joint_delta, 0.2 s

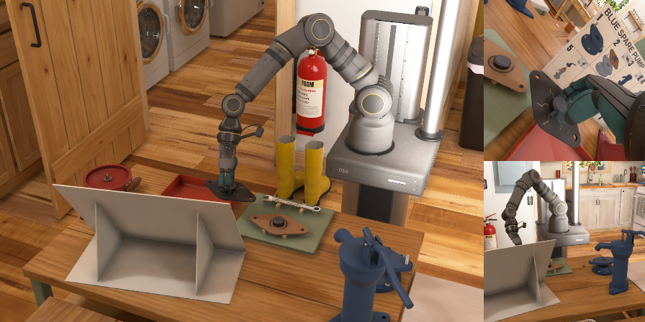R joints 81 37 38 100 19 32 -76, 432 -295 109, 0 0 -100, 99 15 0, 25, tips 13 20 104, 18 59 106, 3 57 105. Torso joints 565. Base. Camera 1646 312 1035, -77 -36 -53, -41 91 -2

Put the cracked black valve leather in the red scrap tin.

R519606456352467577455485t502518495i499486496m500496499 B500500500
